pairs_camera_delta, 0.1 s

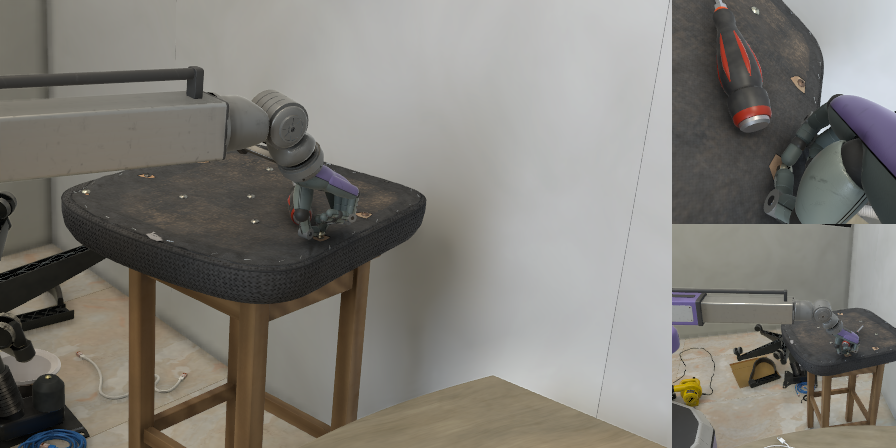R -23 22 1608, -3 95 31, 66 -22 72, 0, tips 17 37 103, 19 57 103, 7 34 81, -9 30 73, -18 32 65. Camera 783, 7 -93 -35

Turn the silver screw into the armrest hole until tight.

position x=-2 y=+3 z=+0 rotation rx=+2.9 ry=+29.1 rz=+14.3 thumb thumb_x=+1 thumb_y=+3 thumb_z=-1 index index_x=+1 index_y=-4 index_z=-1 middle middle_x=+0 middle_y=+0 middle_z=-1 ring ring_x=+0 ring_y=+0 ring_z=-2 little little_x=+1 little_y=+0 little_z=+0
